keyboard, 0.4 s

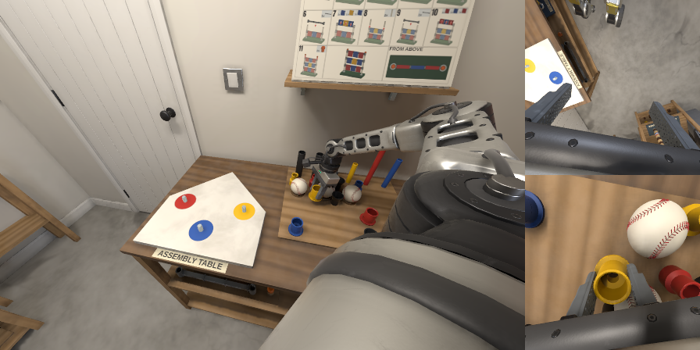R 220 515 505, -15 99 -2, -20 -1 98, 41. L -302 15 -22, 0 100 0, -73 0 -68, 110. Base. Head -43 40. Camera 585, 0 64 77, 100 0 0

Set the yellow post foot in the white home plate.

R> r14 x10
